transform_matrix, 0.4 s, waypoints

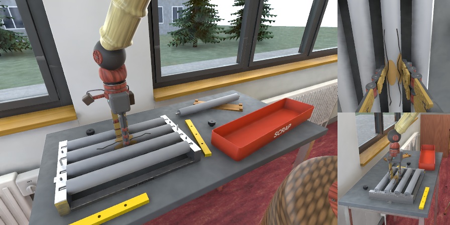R 619 148 900, 1 0 -100, 97 -25 1, 36. Camera 141 354 1254, 68 -57 -46, -66 -75 -3
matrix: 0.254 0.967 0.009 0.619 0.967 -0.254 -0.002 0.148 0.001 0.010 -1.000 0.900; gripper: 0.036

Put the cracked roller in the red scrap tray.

matrix: 0.254 0.967 0.009 0.617 0.967 -0.254 -0.001 0.146 0.001 0.009 -1.000 0.951; gripper: 0.027
